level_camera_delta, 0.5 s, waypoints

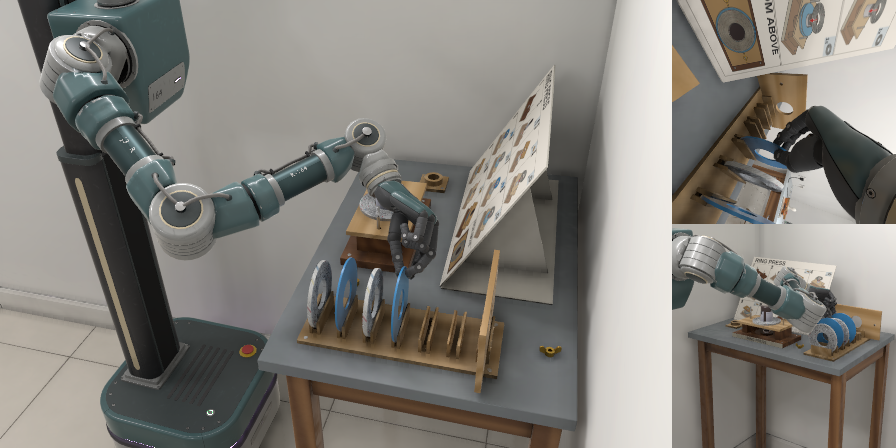R 79 654 826, -22 67 -71, 96 0 -29, 0, tips 15 37 125, 24 53 126, 6 53 126, -10 41 66, -21 39 60. Base. Camera 1540, -3 56 83, 100 5 0

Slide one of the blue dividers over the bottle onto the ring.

R500485500500499500499t502522491i497491495m499489494r500500495l501501495 B500500500
